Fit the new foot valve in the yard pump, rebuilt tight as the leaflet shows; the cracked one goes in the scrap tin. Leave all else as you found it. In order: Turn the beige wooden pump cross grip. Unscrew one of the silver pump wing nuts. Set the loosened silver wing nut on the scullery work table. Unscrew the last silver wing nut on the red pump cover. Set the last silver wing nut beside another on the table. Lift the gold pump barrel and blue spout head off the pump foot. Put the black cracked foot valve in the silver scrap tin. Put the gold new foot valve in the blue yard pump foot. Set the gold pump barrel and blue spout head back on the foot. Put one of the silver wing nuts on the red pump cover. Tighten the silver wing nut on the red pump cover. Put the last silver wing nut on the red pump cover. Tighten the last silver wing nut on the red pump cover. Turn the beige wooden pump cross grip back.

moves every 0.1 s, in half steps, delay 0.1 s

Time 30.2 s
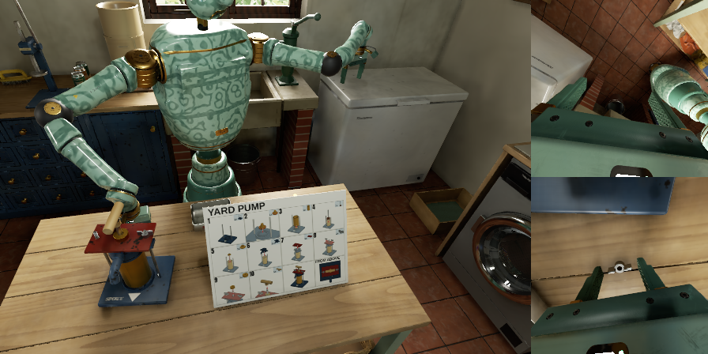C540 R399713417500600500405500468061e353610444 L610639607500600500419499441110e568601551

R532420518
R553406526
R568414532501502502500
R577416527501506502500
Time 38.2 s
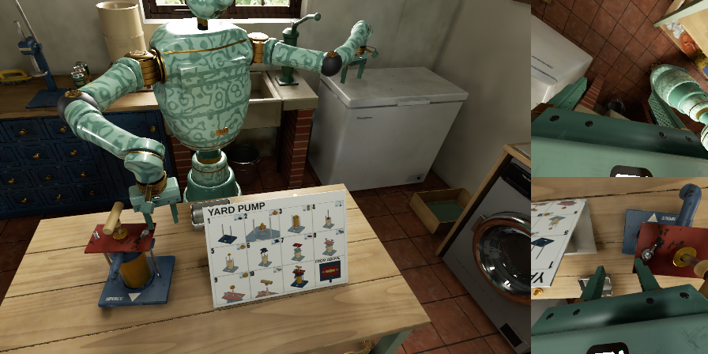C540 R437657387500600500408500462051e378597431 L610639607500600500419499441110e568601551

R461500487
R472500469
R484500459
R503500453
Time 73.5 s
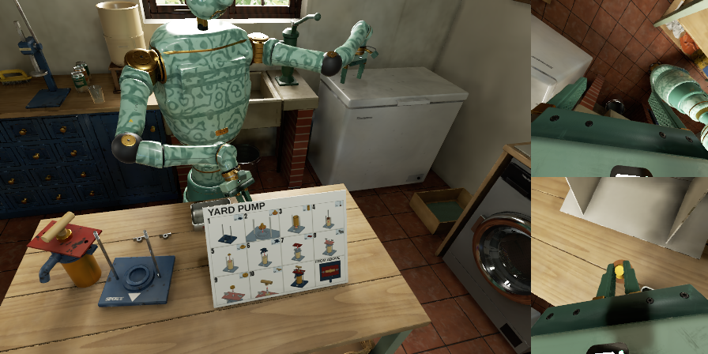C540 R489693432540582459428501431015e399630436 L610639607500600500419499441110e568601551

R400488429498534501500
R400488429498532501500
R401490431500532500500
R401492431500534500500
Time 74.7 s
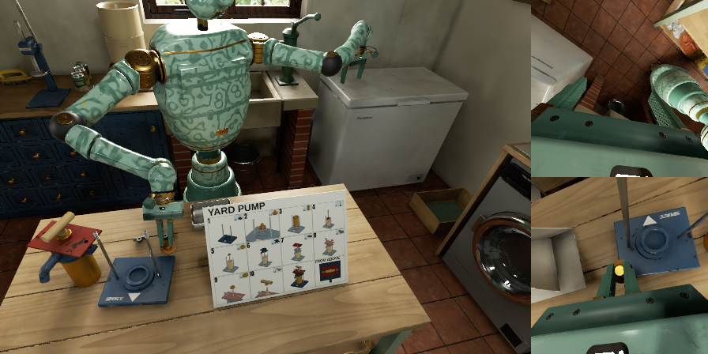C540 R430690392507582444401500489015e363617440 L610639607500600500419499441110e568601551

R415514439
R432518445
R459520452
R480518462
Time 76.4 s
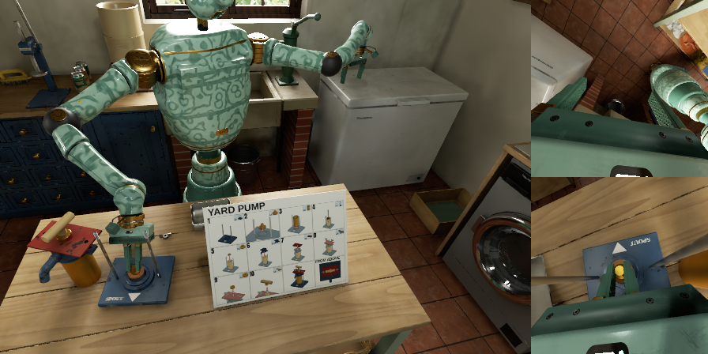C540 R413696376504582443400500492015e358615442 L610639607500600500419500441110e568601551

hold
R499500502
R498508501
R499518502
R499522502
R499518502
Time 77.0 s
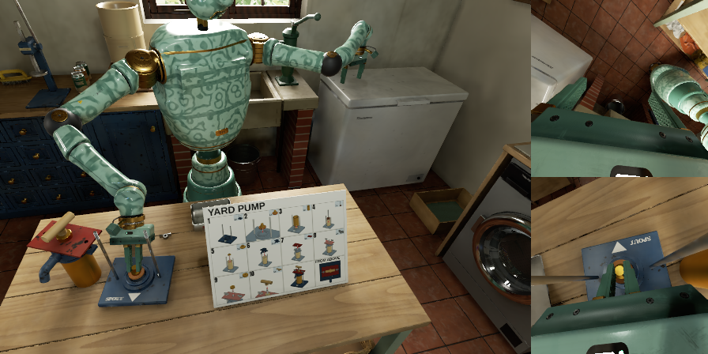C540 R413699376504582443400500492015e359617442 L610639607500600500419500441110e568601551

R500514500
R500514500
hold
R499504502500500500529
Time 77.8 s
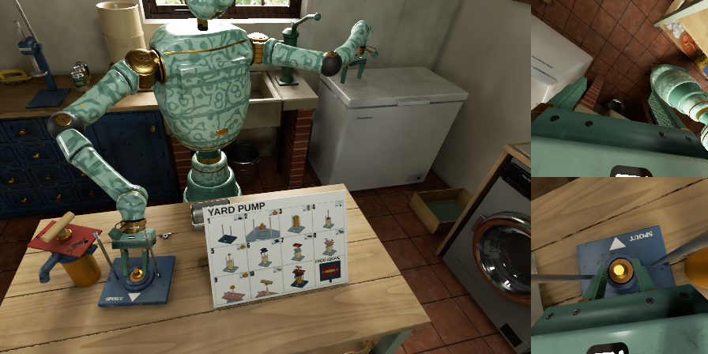C540 R413703376504582443400500492044e360618442 L610639607500600500419500441110e568601551

hold
R496472516494502500500
R491448532485504500500
R480450545476508503500
R471470550468510503500
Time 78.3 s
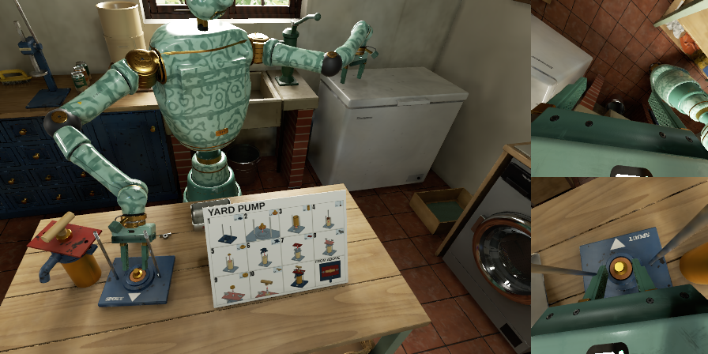C540 R412696380503578437400499494044e354615444 L610639607500600500419500441110e568601551

R465482550463510502500
R460484549461510503540
R453484547459510504540
R448486542459510502538
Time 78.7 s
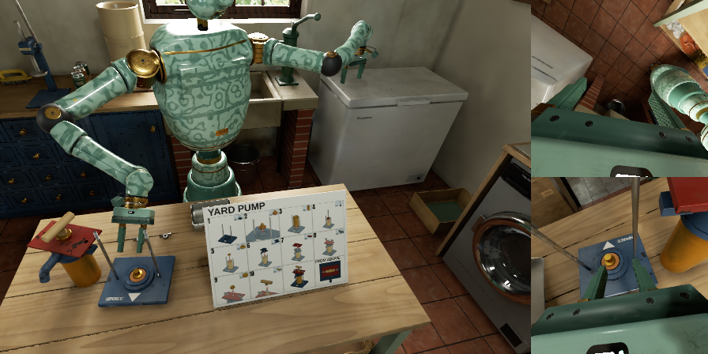C540 R405692389498562422400497501059e350615448 L610639607500600500419500441110e568601551

R442486536459512502500
R436486531461512503500
R435486525461510503500e496514509
R430486518459510504500
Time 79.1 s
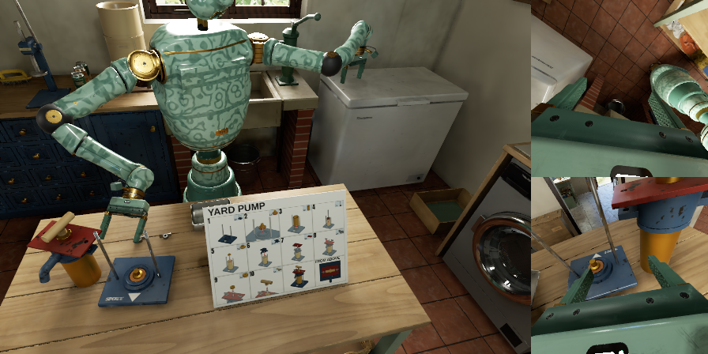C540 R392688398490535407401497510097e346618452 L610639607500600500419499441110e568601551

R429488508459510504500
R429488500461510503500
R442490488468510503500
R456492479475508501500
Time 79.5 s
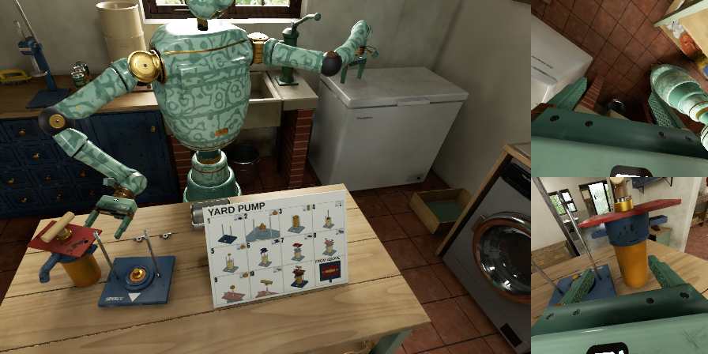C540 R378686399483508402401500517097e346622454 L610639607500600500419499441110e568601551

R477496484
R492498494496502501500
hold
hold
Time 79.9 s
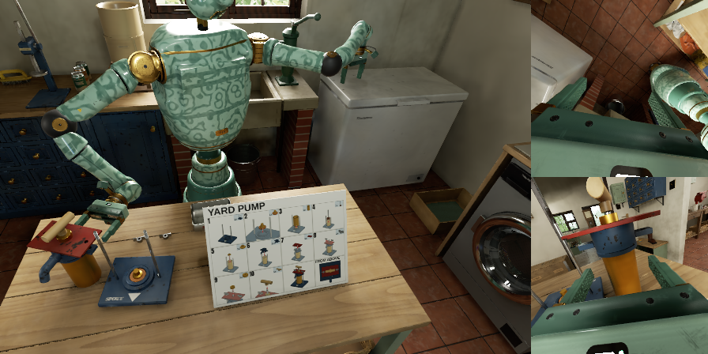C540 R374685396481500402402500519097e347623454 L610639607500600500419500441110e568601551

hold
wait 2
R495500470
R491500442500498500500
R489500434
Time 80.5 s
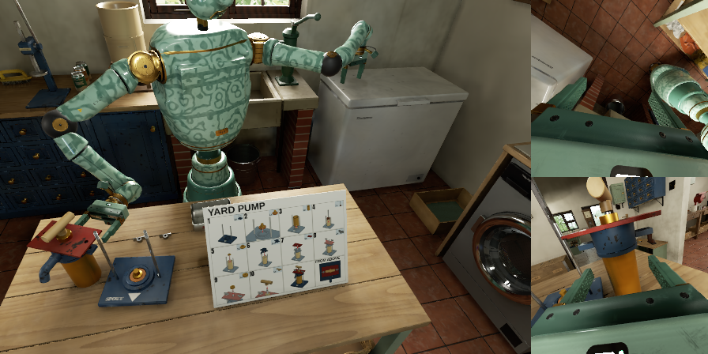C540 R374685392481500402402500519097e348623453 L610639607500600500419499441110e568601551

R490500445502498499500
R490498451
R491498455
R494498473
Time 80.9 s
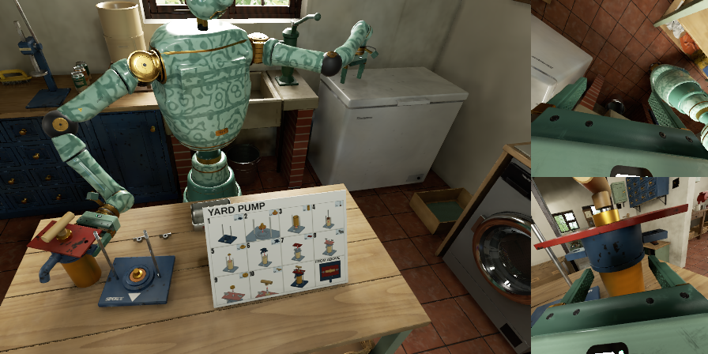C540 R372685380482500402402500518097e349623451 L610639607500600500419499441110e568601551

R497498490
hold
R500498500500500500460
R500500500500500500460
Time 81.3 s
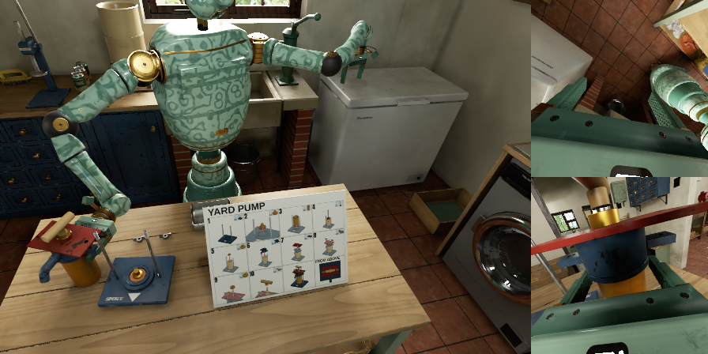C540 R371685378482501402402500518097e349623451 L610639607500600500419500441110e568601551

R500500500500500500460
R500500500500500500490
R500500500500500500490
R500500500500500500490
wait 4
R500486500496500501500
R501470502492500502500
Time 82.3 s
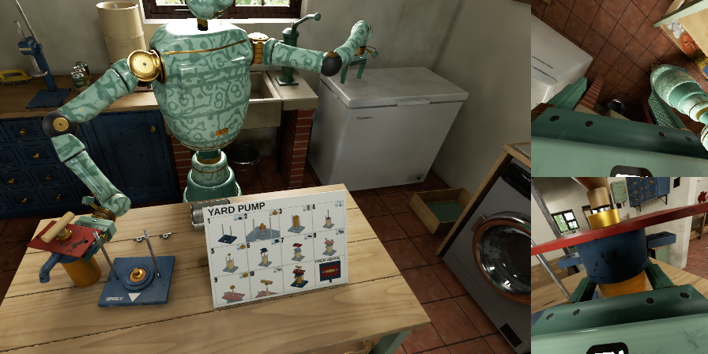C540 R371685378482501402402500518077e349623451 L610639607500600500419500441110e568601551

R501448502
R503424503490496501500
R514402511490490501500
R525390522490484501500
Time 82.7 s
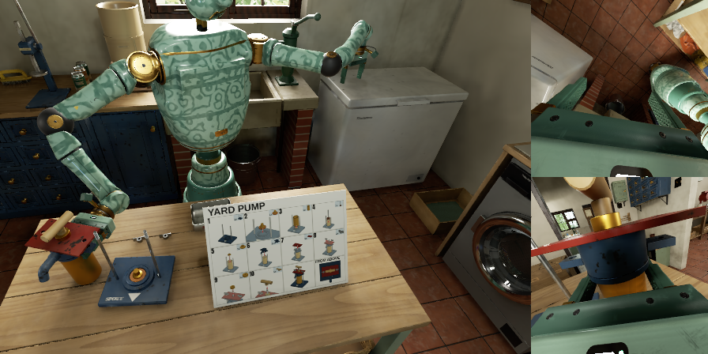C540 R371679378484501401401500516076e345616453 L610638606500600500419500441110e568601551

R543380531490480501500
R557390539490480501500
R576410540488480501500
R588430537490480501500
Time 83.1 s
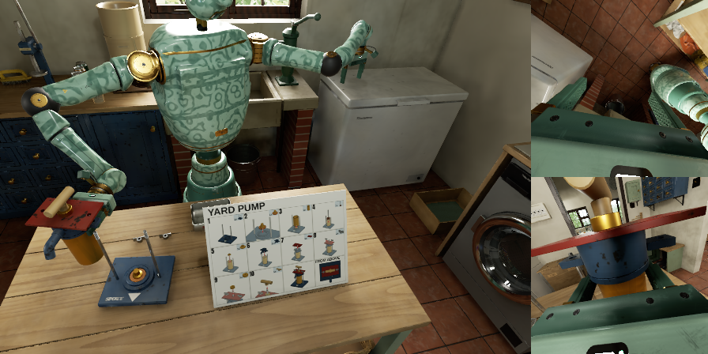C540 R380661385497502400400500503077e338604457 L610638606500600500419500441110e568601551

R599442523489482499500
R603452509489488499500
R604462490
R595474474e549544461
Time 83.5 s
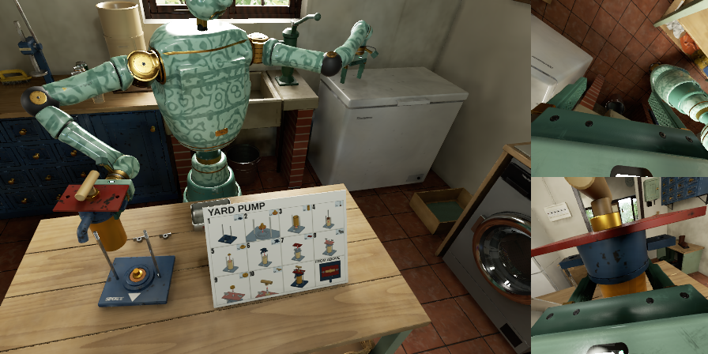C540 R400655389507501400400499493077e342609453 L610638606500600500419500441110e568601551

R569482459493498496500
R544486452
R518492455
R508492464
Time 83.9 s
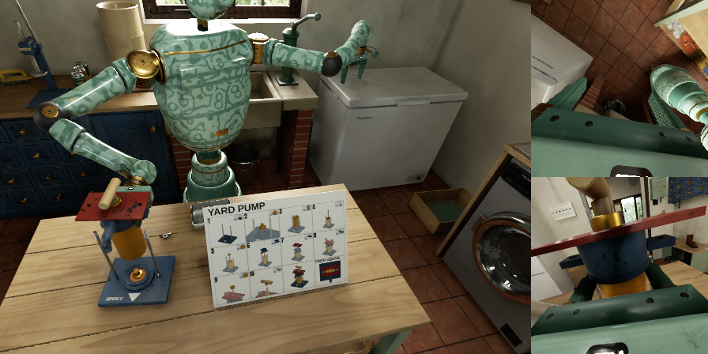C540 R413656379508501400400500492077e350615447 L610638606500600500419500441110e568601551

R503492474
R504490486
R501486498
hold
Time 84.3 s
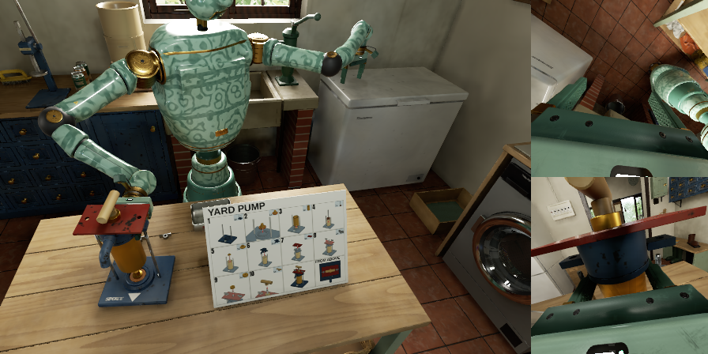C540 R413660374508501400400501492077e352617446 L610638606500600500419500441110e568601551

hold
R501478504
R501478504492500500500
R501480504490500501500
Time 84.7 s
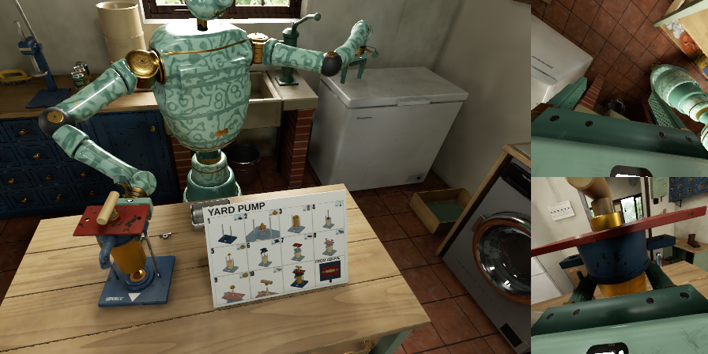C540 R413660374508501400400501492077e352617446 L610638606500600500419500441110e568601551

R501480504489500499500
hold
R501478504492500500500
hold
hold
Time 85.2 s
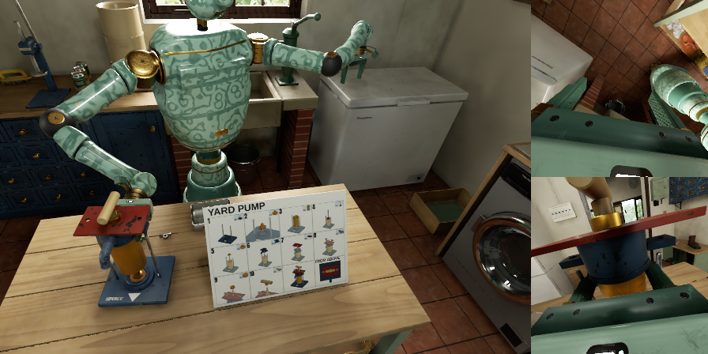C540 R413660374508499400400500492077e353617446 L610638606500600500419500441110e568601551

hold
R502482506489500499500
R504484507
R504490507
R504494505
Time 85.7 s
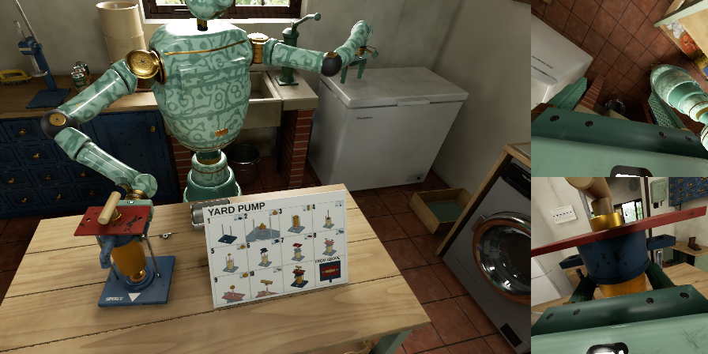C540 R413661374508497400400501492077e354619446 L610638606500600500419500441110e568601551

R501498504492498500500
R501498504
R500502506
R502506506
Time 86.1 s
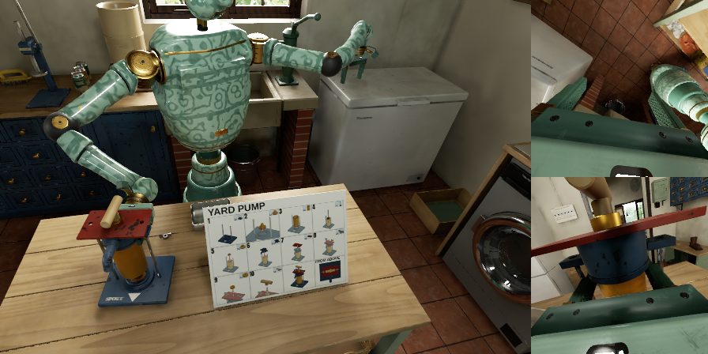C540 R414665374509496400400500491077e355621446 L610638606500600500419500441110e568601551

R502512506
R501512504
R499512504
R500512506
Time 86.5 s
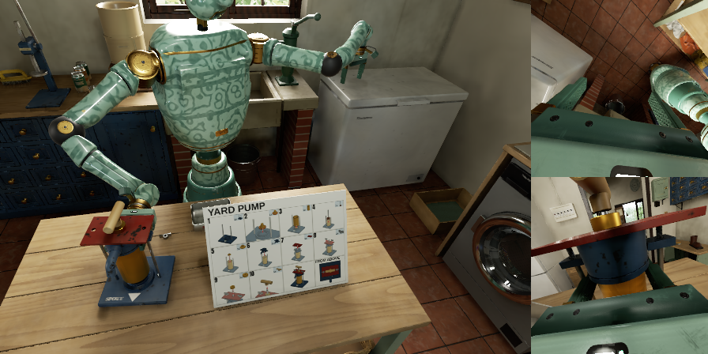C540 R414671374509496400400501491077e357624446 L610638606500600500419500441110e568601551

R500514506496500501500
R501512504498500501500
R501510504498500501500
R501508504498500501500
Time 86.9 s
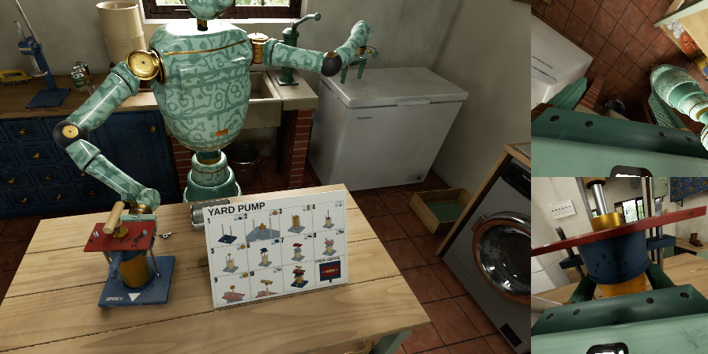C540 R414676374509498400400500491077e359627446 L610638606500600500419500441110e568601551

R500502506
R499508504504500501510
R501508504504500501508
R499506504
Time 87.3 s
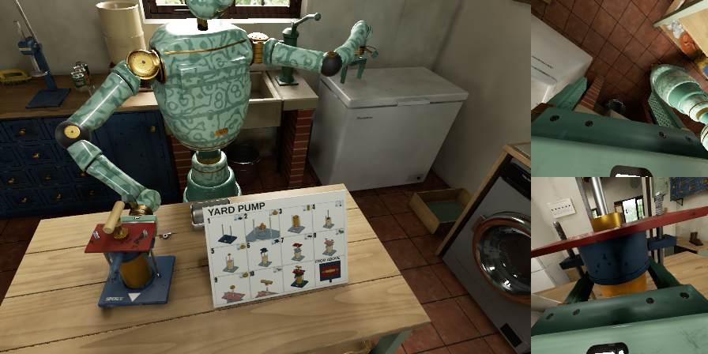C540 R414677374509499400400500491087e360628446 L610639607500600500419500441110e568601551

hold
hold
hold
hold
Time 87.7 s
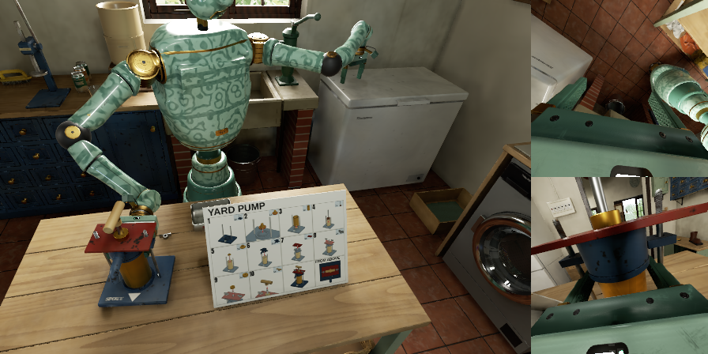C540 R414678374509498400400500491085e360628446 L610639607500600500419500441110e568601551

hold
hold
R498508513502502499500
R498514528504502501500
R496510549504502501500e491498505
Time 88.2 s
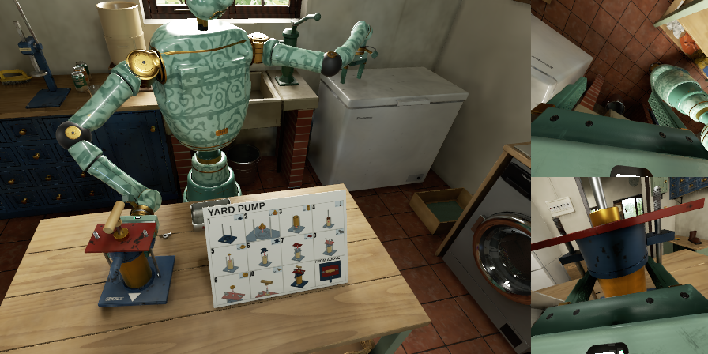C540 R414679377508500400400500492085e359629447 L610639607500600500419500441110e568601551

R494502564
R494500573507500502500
R493502569514500504500
R492506552523500508500
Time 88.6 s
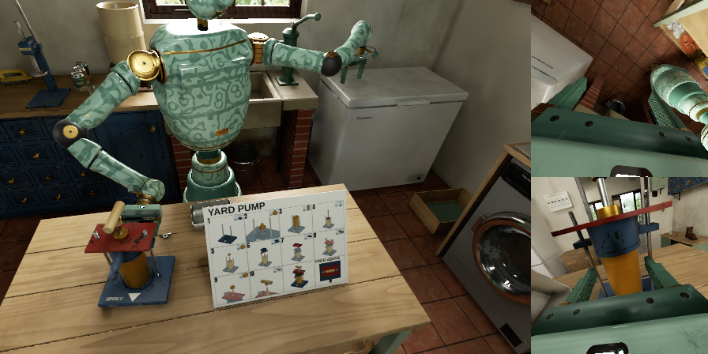C540 R412680391508506400400499492085e355627449 L610639607500600500419500441110e568601551

R491512534530502510500
R490516522536502510500
R487518520539500512500
R487518520539500512500
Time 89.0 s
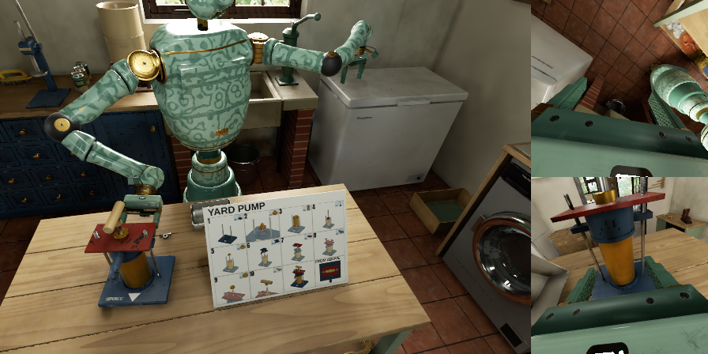C540 R410683397505531405401493492085e351621449 L610639607500600500419500441110e568601551

R488518522538500510476
R488518522540500507500
R488518522540498507500
R487518520539498505500
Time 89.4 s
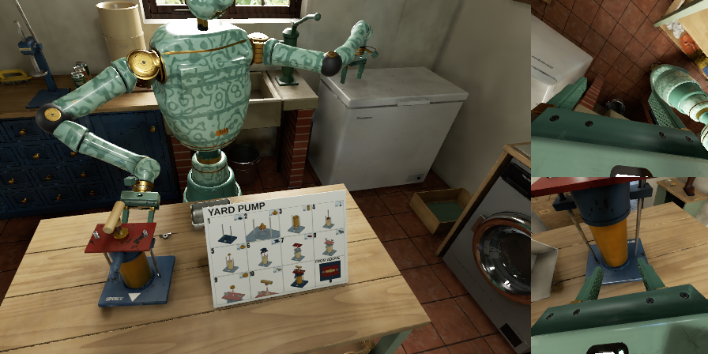C540 R407687401503556417401489489061e347615450 L610639607500600500419500441110e568601551

R488518522539498505500
R486518523541498505500
R486518523541498505500
R488518522539496505500
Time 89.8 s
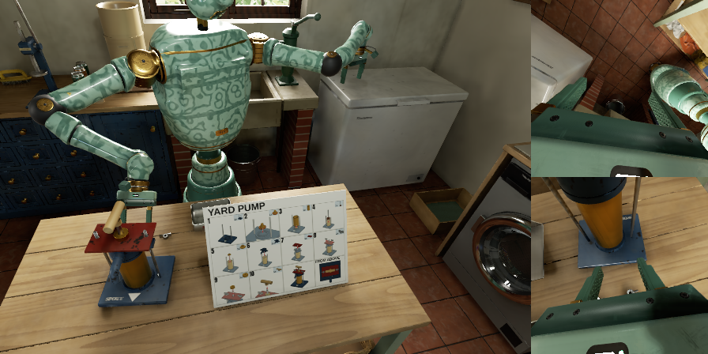C540 R405691406501575434402489485061e345610451 L610639607500600500419500441110e568601551

R488518522539496505500
R488518522540496503500
R488518522540494503500
R488518522540494503500
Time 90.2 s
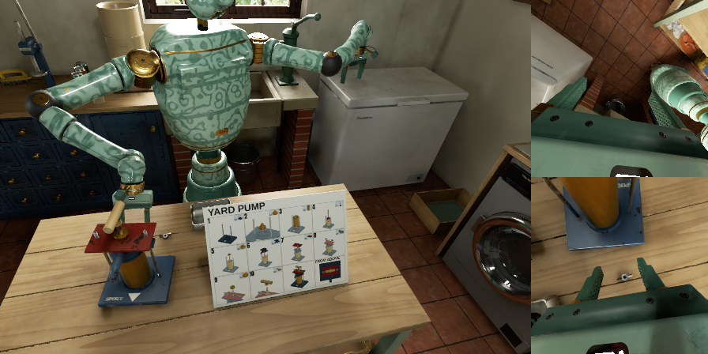C540 R402695411500592460403491479061e343607452 L610639607500600500419499441110e568601551

R488518522540494503500
R490518522538492501500
R492520521538490501500
R494522516534492501500
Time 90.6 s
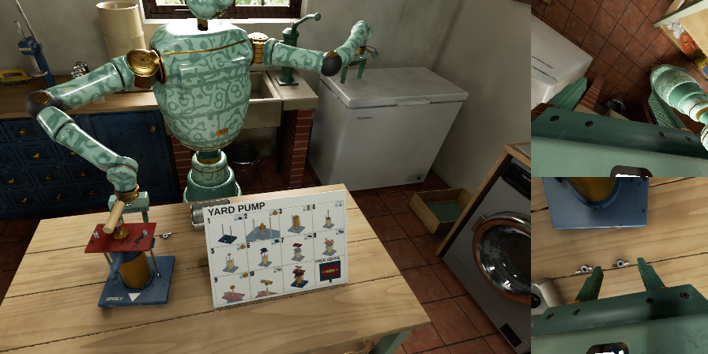C540 R400699415500599487404496471061e345607451 L610639607500600500419499441110e568601551

R497524511527494500500
R498516507517496501500
hold
hold
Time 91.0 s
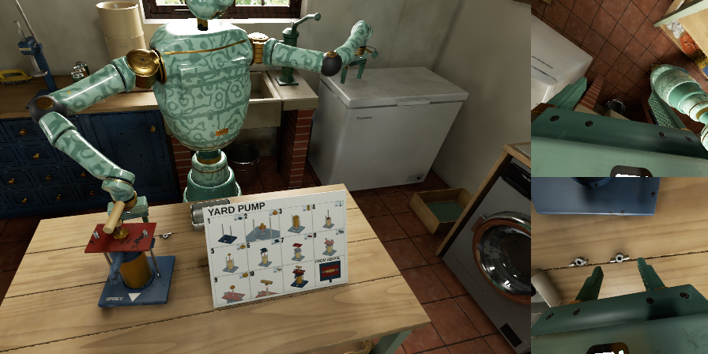C540 R399703417500600501405500468061e347610449 L610639607500600500419500441110e568601551

hold
R500500500
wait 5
R498500501
hold
hold
hold
R498524501499502498500
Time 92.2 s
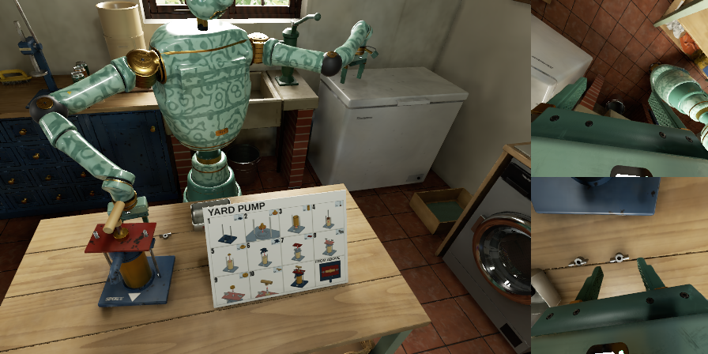C540 R399703417500600500405500468061e347610449 L610639607500600500419500441110e568601551

R498548501499504498500
R498550501
R500536500e514512492
R500518500498500501500
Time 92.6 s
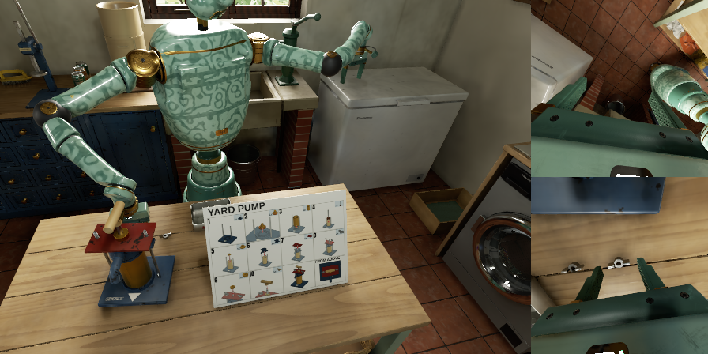C540 R399711417500600501405500470061e350614447 L610639607500600500419500441110e568601551

hold
R498500501
R498500501500500500460
R500500500500500500460
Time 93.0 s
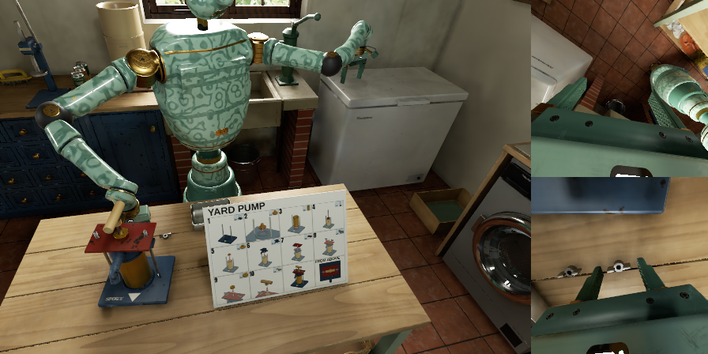C540 R399713417500600500405500470061e350614447 L610639607500600500419499441110e568601551

R500498500500500500460
R500498500500500500490
R500498500500500500490
R500500500500500500490
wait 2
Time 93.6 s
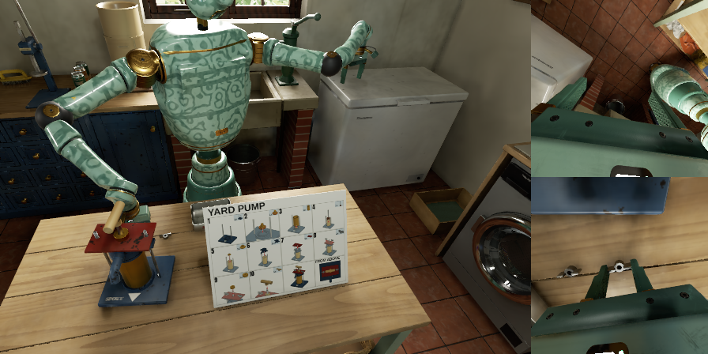C540 R399713417500600500405500470039e350614447 L610639607500600500419500441110e568601551

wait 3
R497470505500498500500
R494438508500494500500
R488410510500490500500
R486398510500484500500
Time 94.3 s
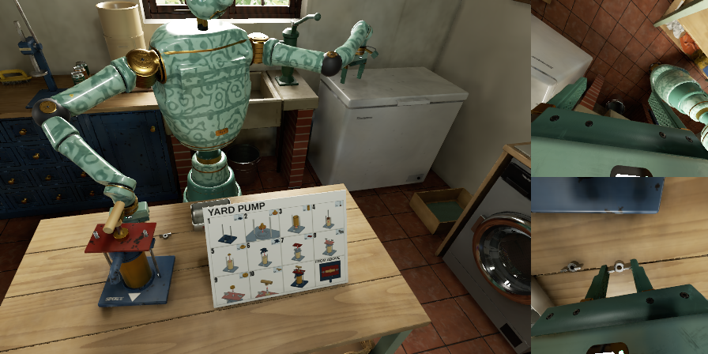C540 R398705418500600499405500467039e346608450 L610639607500600500419500441110e568601551

R484390503500482500500
R485390492502480501500
R487392477502480501500
R487396464502480499500
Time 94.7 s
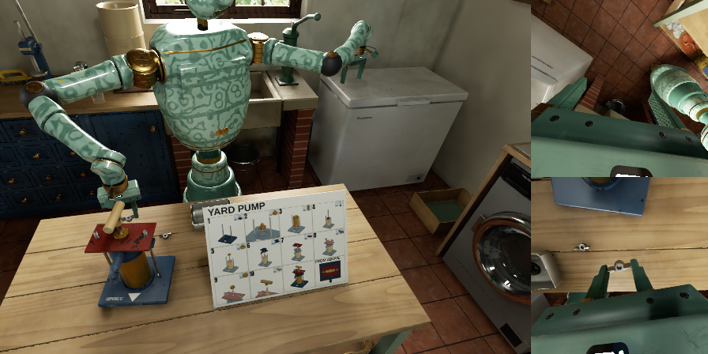C540 R395682417500600500410500455039e339600455 L610639607500600500419500441110e568601551

R489402449500480500500
R492406438500482500500
R495416426500486500500
R499422419500488500500
